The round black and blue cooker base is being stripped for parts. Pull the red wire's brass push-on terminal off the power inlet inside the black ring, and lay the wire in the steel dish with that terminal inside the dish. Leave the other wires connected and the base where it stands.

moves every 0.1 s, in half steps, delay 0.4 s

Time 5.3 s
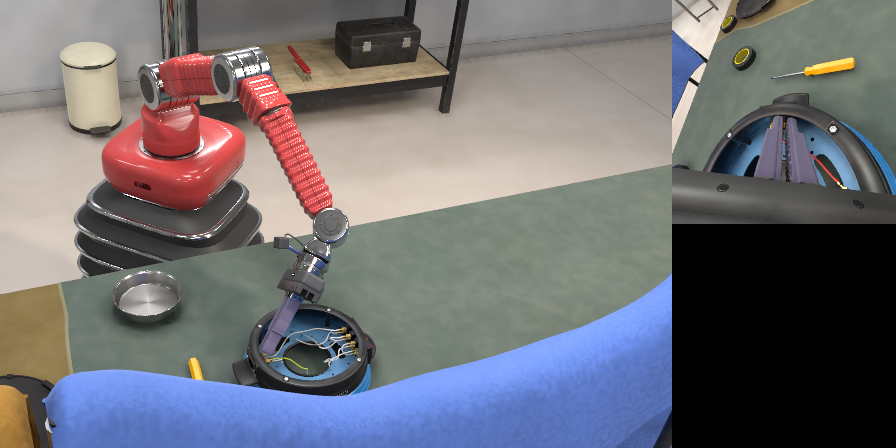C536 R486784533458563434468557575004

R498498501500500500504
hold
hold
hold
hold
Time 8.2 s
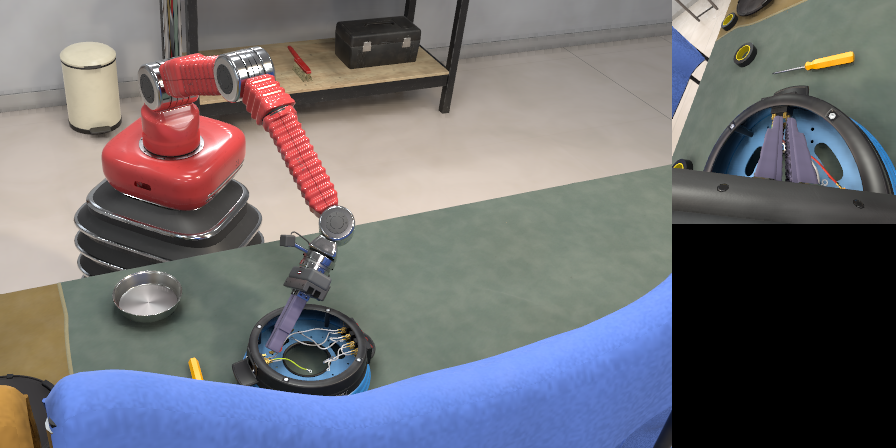C536 R489784535458563435468557575005

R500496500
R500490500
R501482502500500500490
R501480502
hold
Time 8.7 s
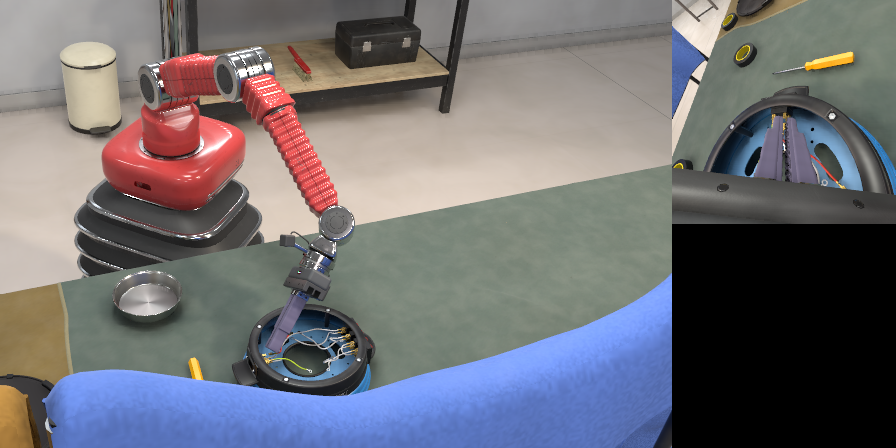C536 R489784535458563435468557575004

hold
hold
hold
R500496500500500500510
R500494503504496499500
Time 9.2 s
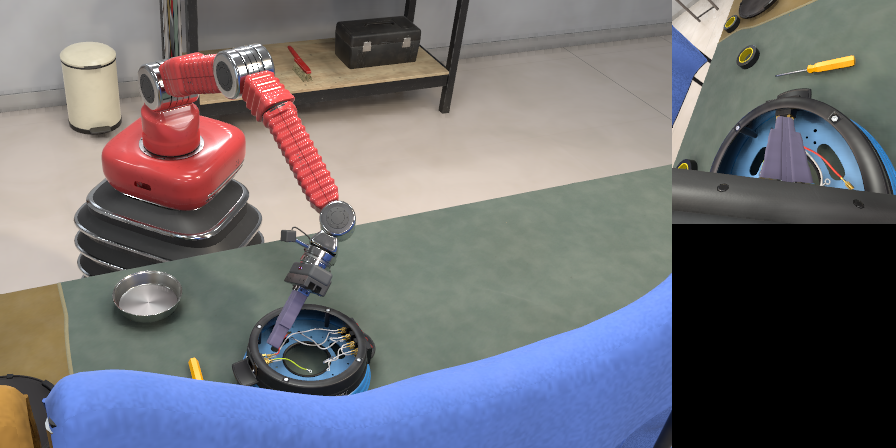C536 R489781535458563435468557575000

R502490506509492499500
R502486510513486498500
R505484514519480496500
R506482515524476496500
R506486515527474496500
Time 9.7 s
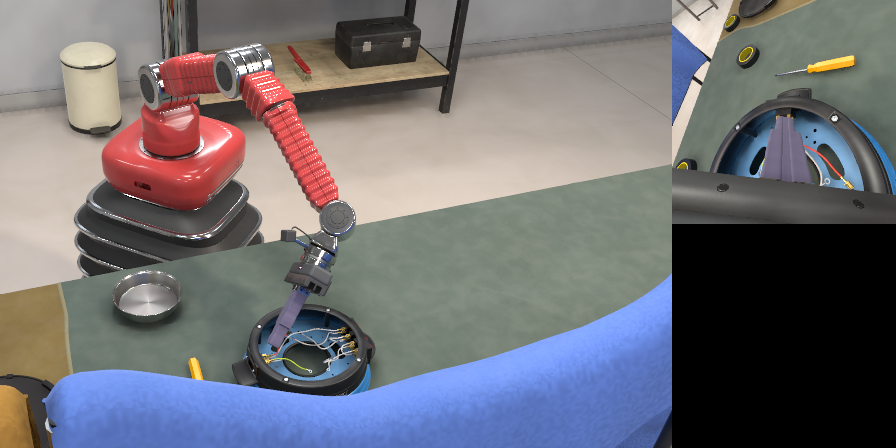C536 R489781535459564435467556576000

R504490517527474496500
R505494518527476496500
R505496518525476497500
R504498517524474496500
R506498515525474494500
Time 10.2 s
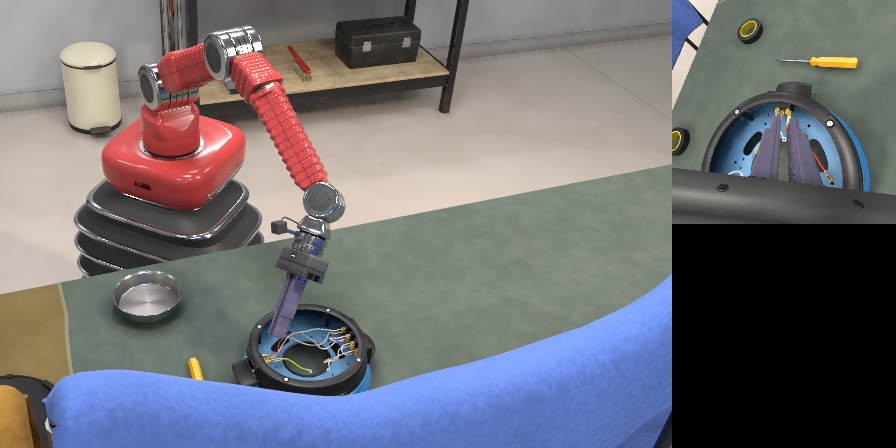C536 R491778538472576441454543578010

R506498515527476496500
R507502517527474496500
R504502517527474496500
R504502517525474497500
R507502517525474497500
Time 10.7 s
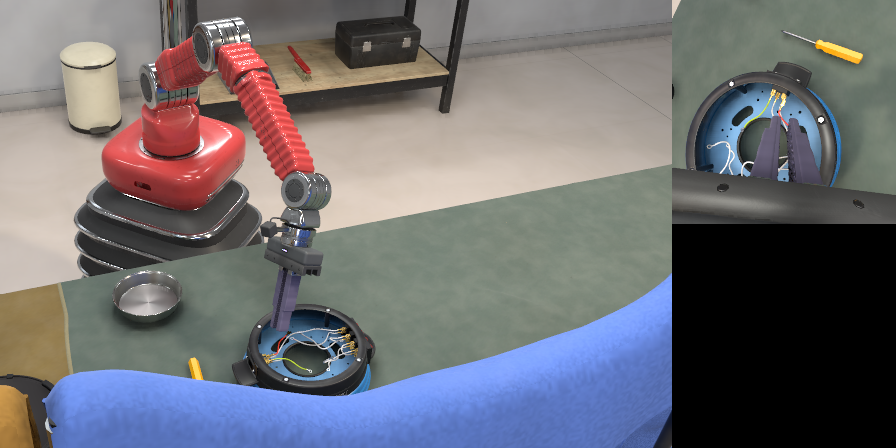C536 R492777543487589456437527573010

R504502517527476496500
R506502515525476494500
R507504517525474494500
R505504518527474496500
R504504517525476497500
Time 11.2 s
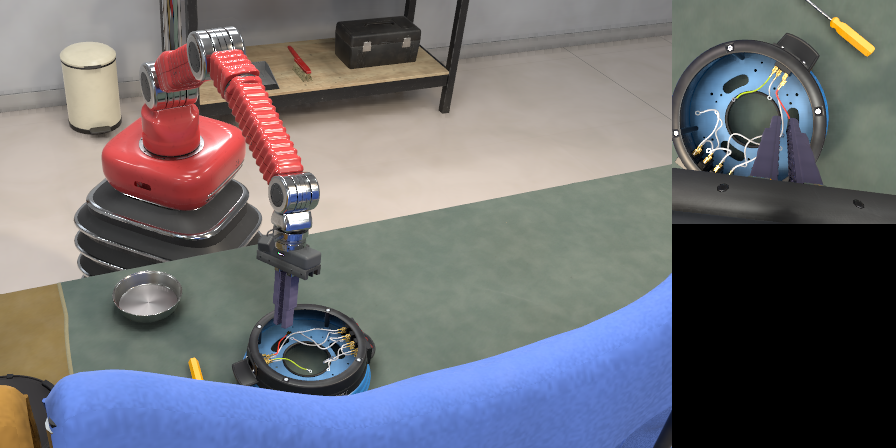C536 R494778548498597477422512561010

R505504514522478497500
R502502510518484497500
R501500509510490498500
R499500506504494499500
hold
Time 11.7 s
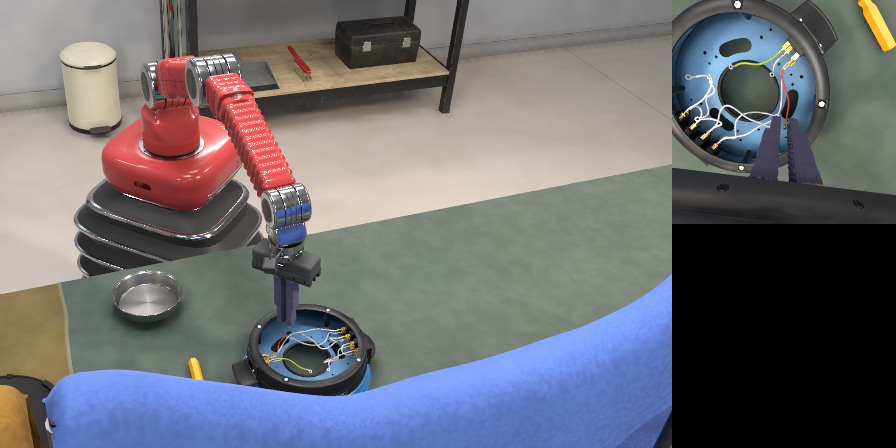C536 R496780552504600502410503543010

hold
R500496500
R500498500
R500504500503500498500
R500510503505500497500
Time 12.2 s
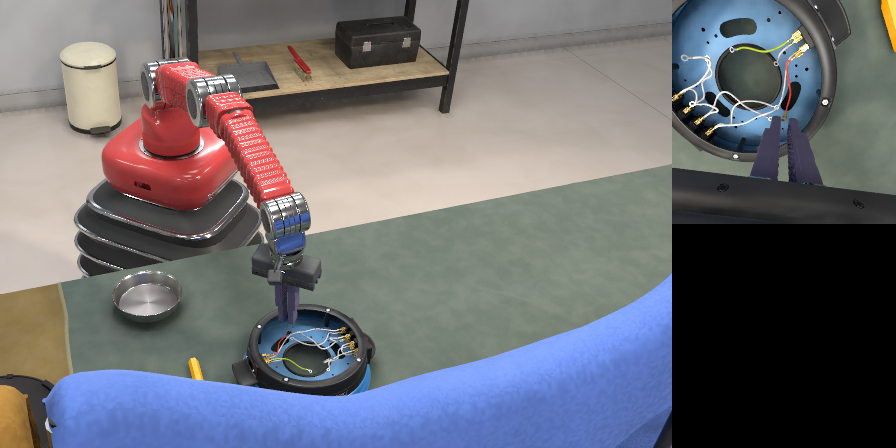C536 R496780554505599511406501534010

R499520506507500495500
R500526507510500493500
R501530509511500495500
R500524507508500497500
R501518504
R500510503502500499500
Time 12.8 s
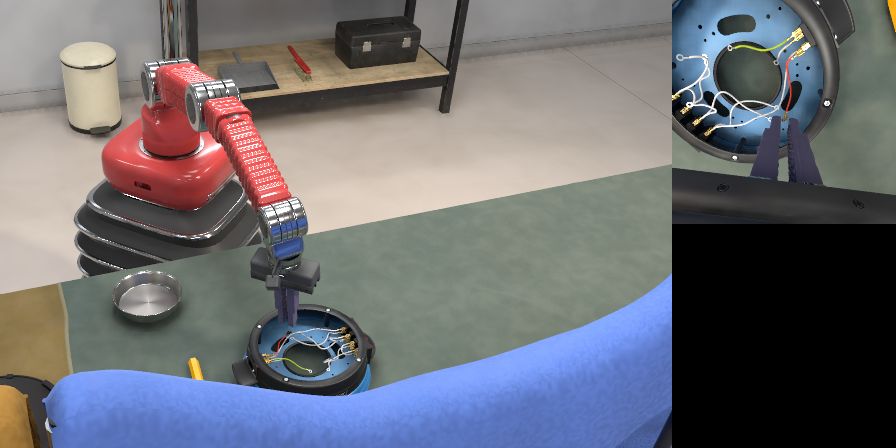C536 R496783555507599514406502534010

R501504502
R500500500
hold
hold
hold
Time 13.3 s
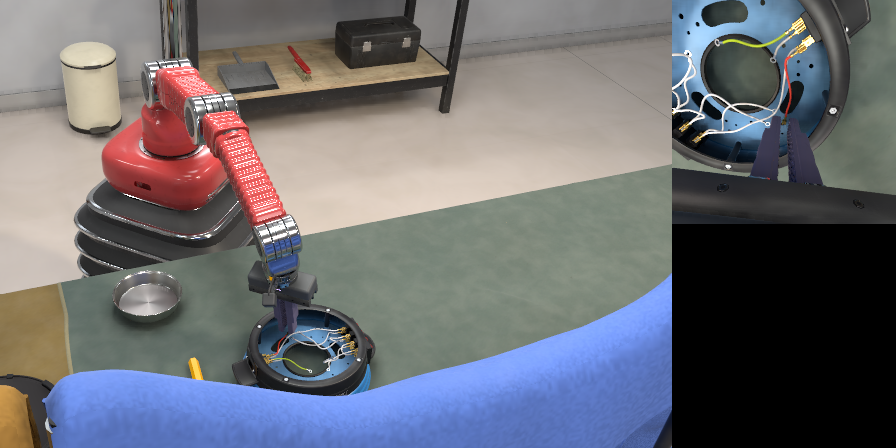C536 R497789556510597520406502534010

R498502501
R498506504
R500508503
R500506503
R500508503
R501506502
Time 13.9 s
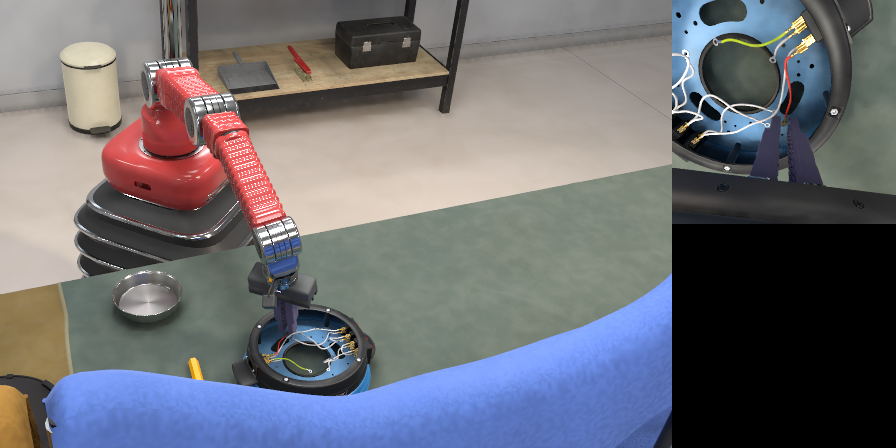C536 R497791556510597520406502534010

R501504502
hold
hold
R500498500500500500497
hold
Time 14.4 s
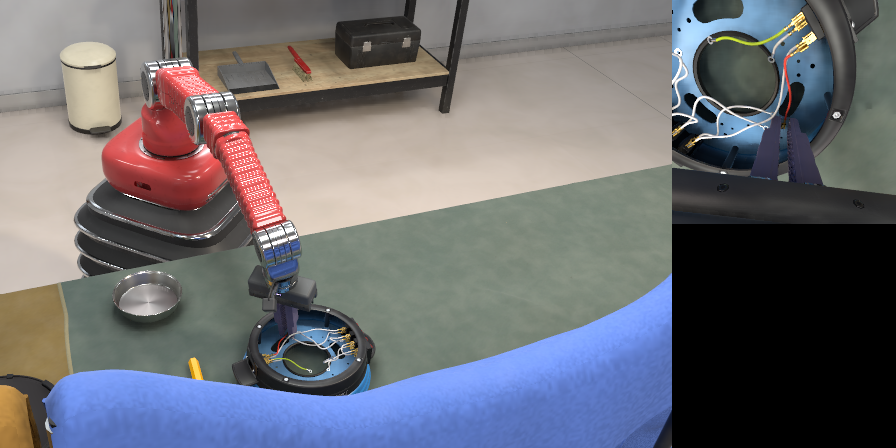C536 R497793557510597520406502534010

hold
R498496501
hold
R500498500500500500497
R500498500
hold
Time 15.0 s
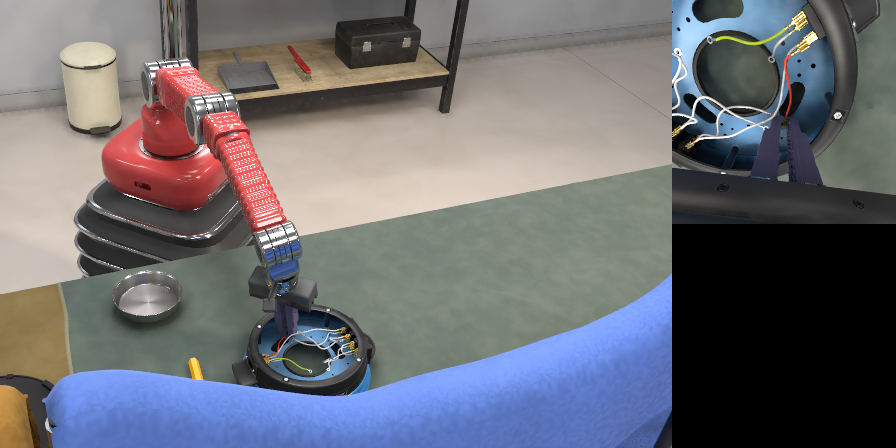C536 R497793557510597520406502534010

R498498501500500500506
hold
hold
hold
hold
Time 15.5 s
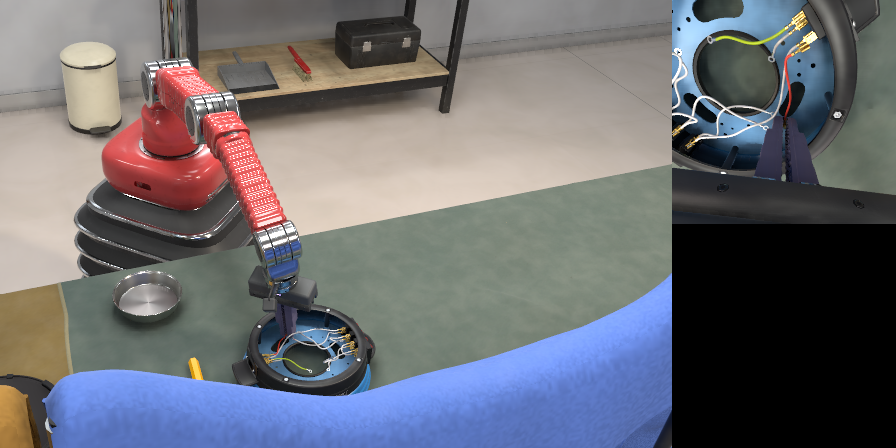C536 R497793557510597520406502534005

hold
R501496502500502500500
R504492502500504500500
R504486502500506500500
R504480502
R502470499499504498500
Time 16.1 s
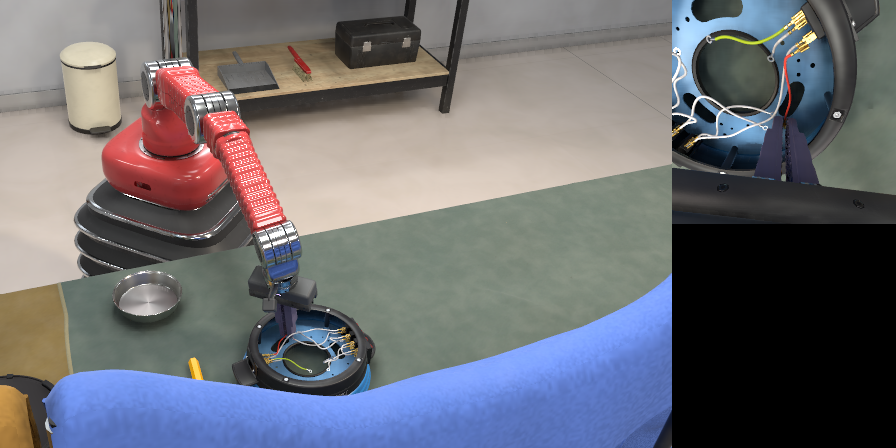C536 R497793557510597520406502535005

R498460494497502500500
R496452491
R497452492497502502500
R495456493
R498464494
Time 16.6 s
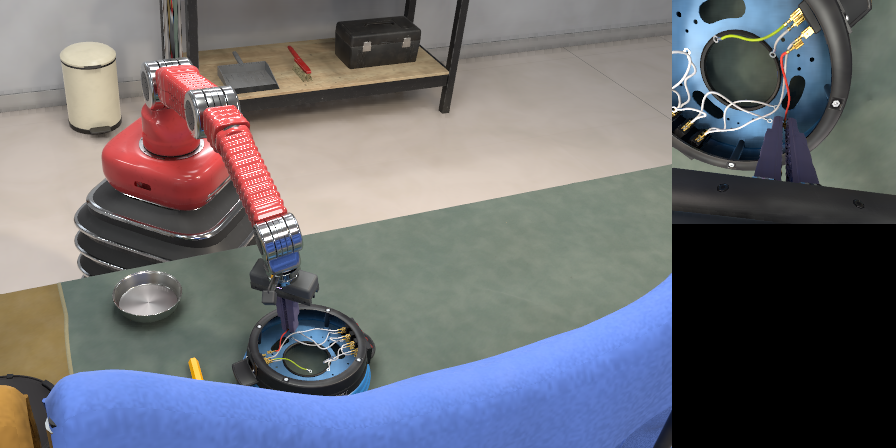C536 R498788557511598519408503539005

R498480497498500501500
hold
hold
hold
hold
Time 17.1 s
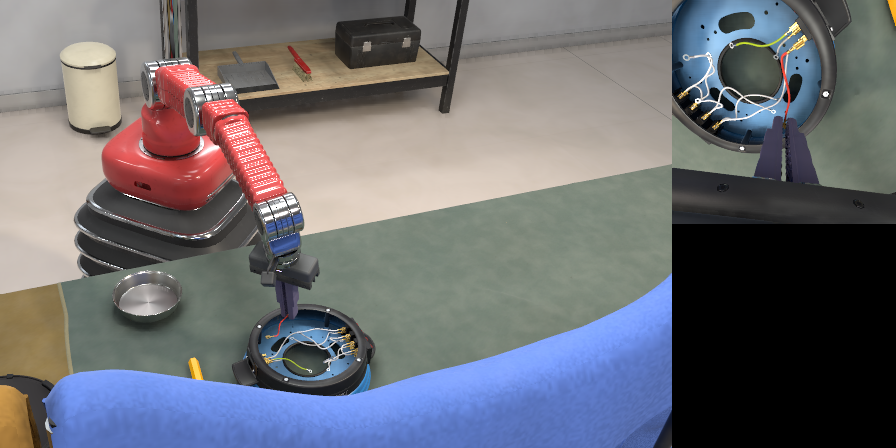C536 R497778555510598517408503539005

R492492503500498503500
R483486507499496508500
R468480510496490515500
R454478515495484521500
R444476517493482525500
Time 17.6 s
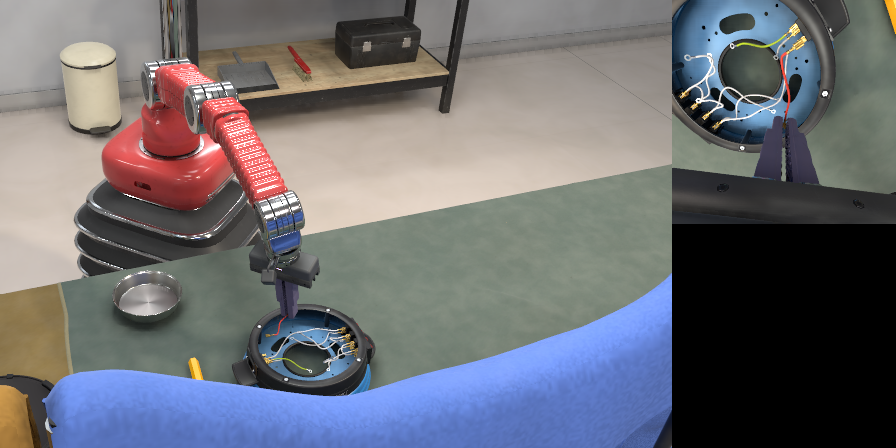C536 R497777555509598516408502539005

R439480521492480527500
R436484520492478527500
R434486521494476526500
R434488521496476525500
R436490520497474524500
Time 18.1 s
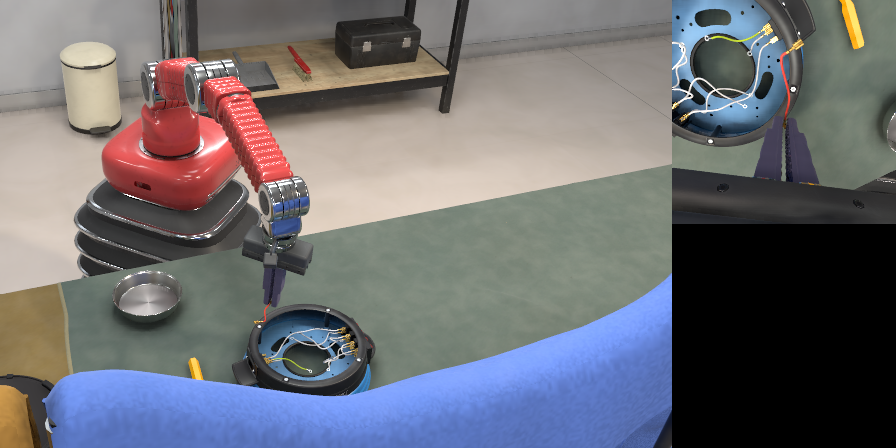C536 R486772559491599512405488528005

R433494520500474524500
R432498521499474523500
R432500521500472522500
R433498523500472522500
R433498523500472522500
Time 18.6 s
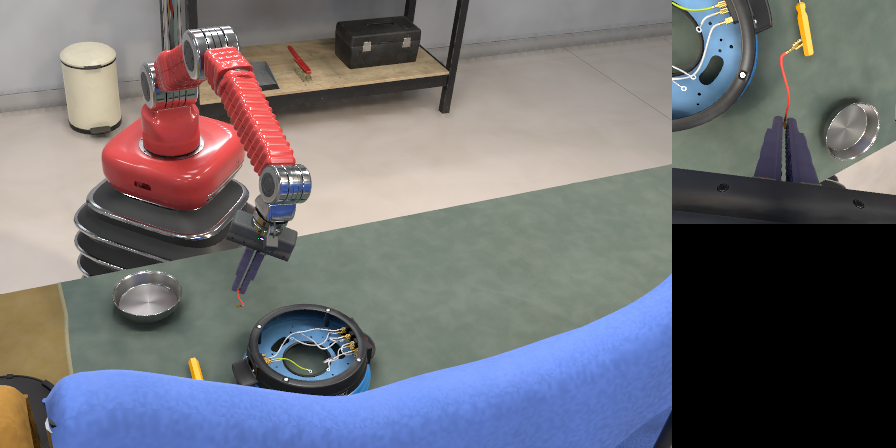C536 R468770564467594502406467506005

R433498520500472522500
R435500519501472519500
R436502520503470518500
R436506520505470518500
R438508519507470517500
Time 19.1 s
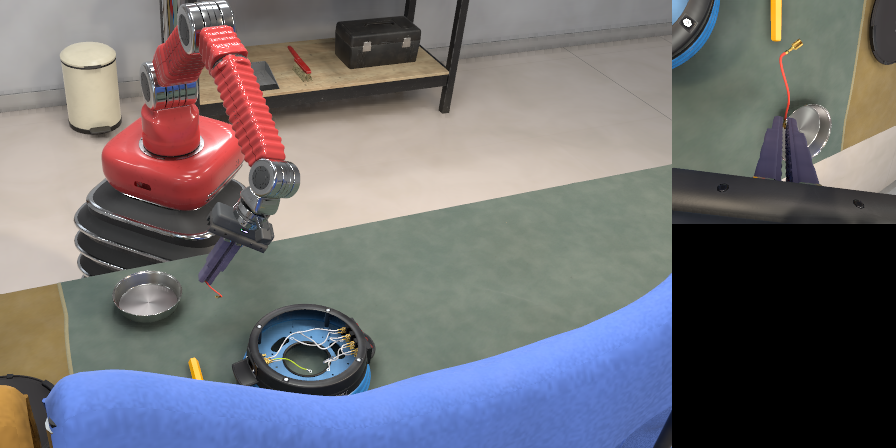C536 R450770570449586491416449482005

R440508520508470514500
R440508520508470514500
R440510520506470515500
R439512518506470515500
R439516518508470514500
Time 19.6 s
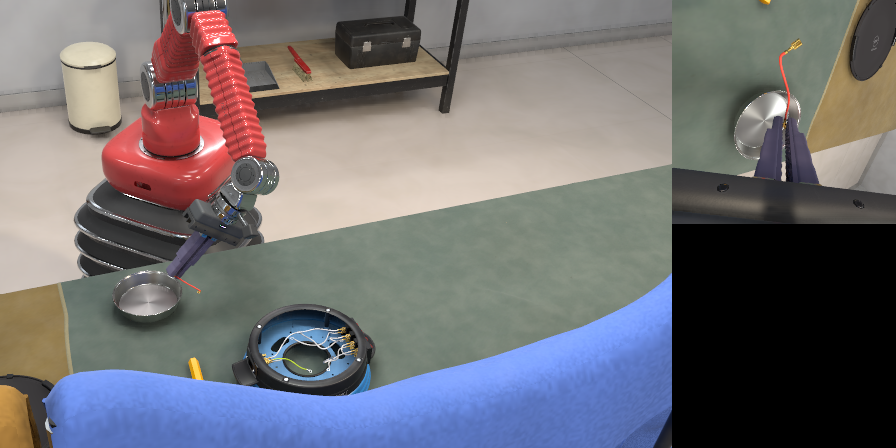C536 R432772575440578479434438457005

R440522520509470513500
R445526519510472510500
R451526517509474509500
R462518512507482507500
R477510506503488505500
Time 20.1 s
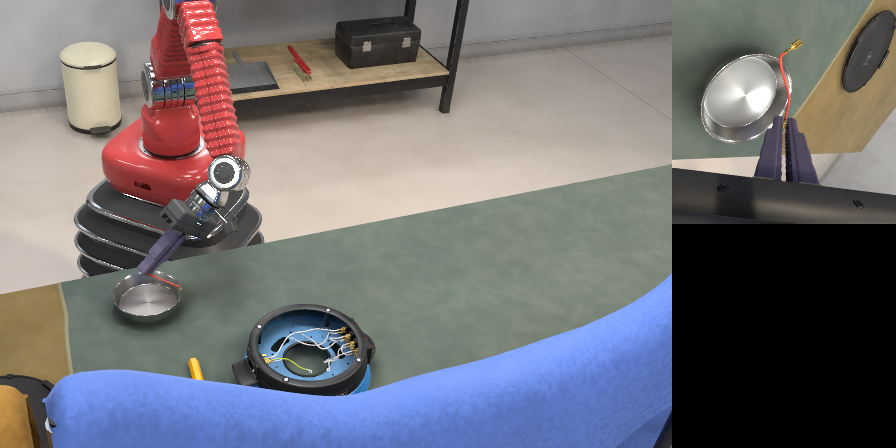C536 R416776580438571467458434437005

R490504502
R497500502
hold
hold
hold
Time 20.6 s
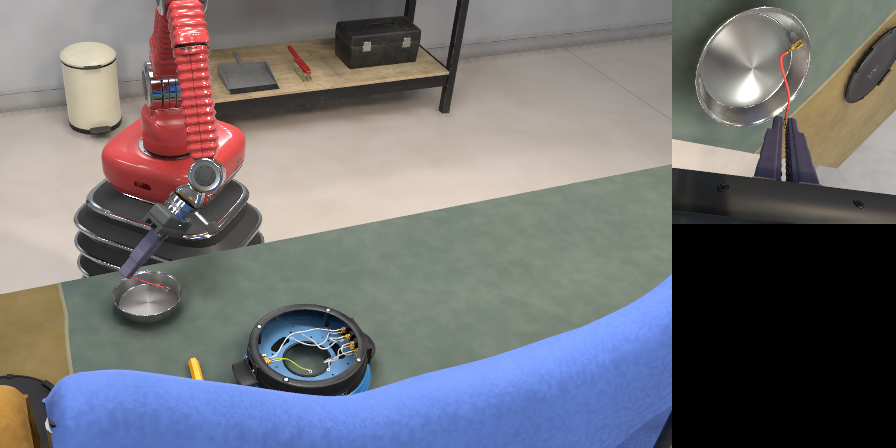C536 R406782584440569460475436427005

R500506500
R500514500
R500526500
R503534500
R501534502
R500526500
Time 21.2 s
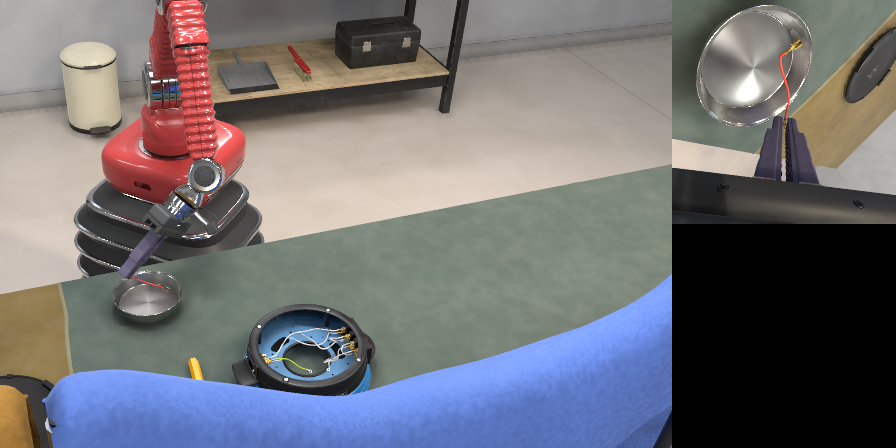C536 R406783584440569460475436427005

R500522500
R500518500
R500514500
R500508500
hold
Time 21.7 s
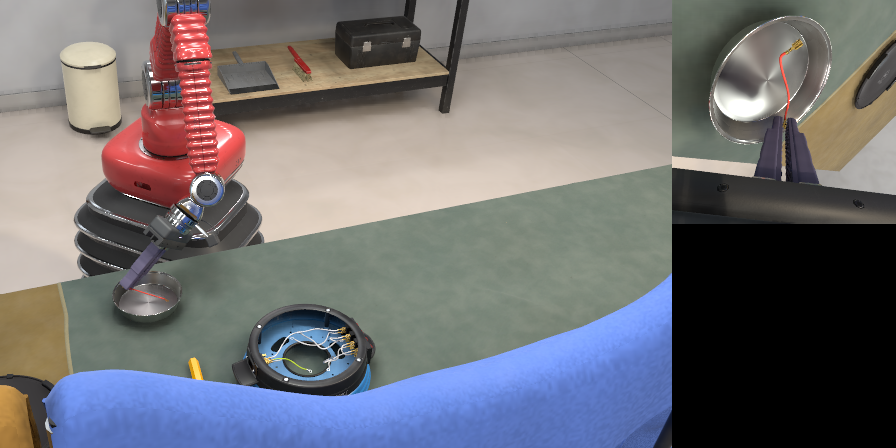C536 R406791584440569460475436427005

hold
hold
R500498500501500502510
R500498500501500502506
hold
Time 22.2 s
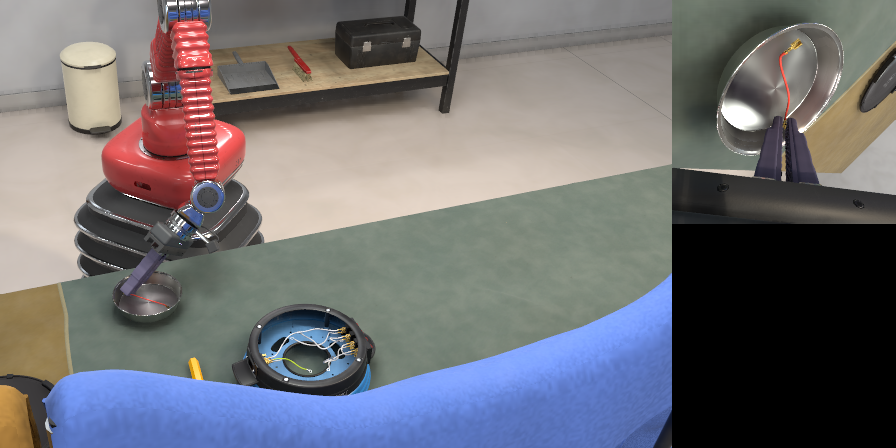C536 R406795584440569460475436427005

hold
hold
hold
hold
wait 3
R501496502
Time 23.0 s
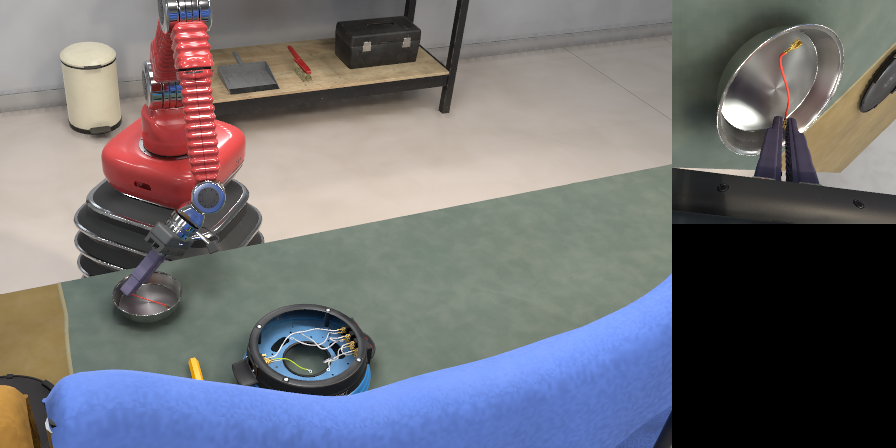C536 R406795584440569460476436427005

R502490503
R505480504
R509472506
R511460509499502498509
R512446511498504497500
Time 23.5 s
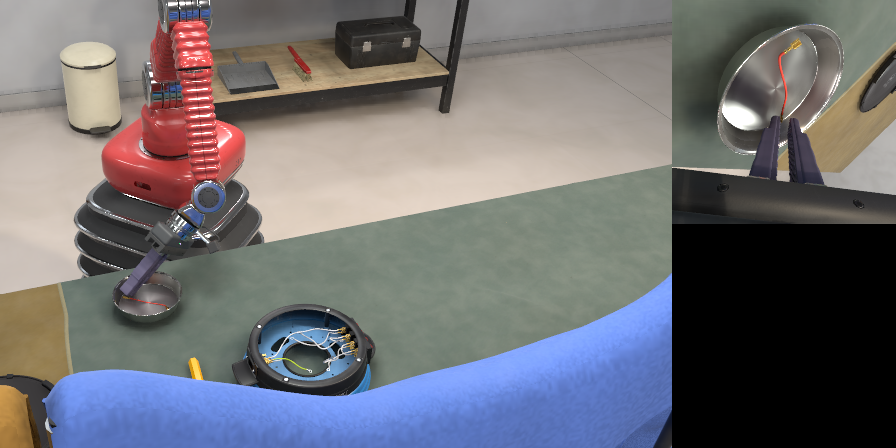C536 R406794584440569460476436427011

R514430510494506495526
R515416511491510494500
R515410511491512494540
R514410510491512494535
R513426508492510496500
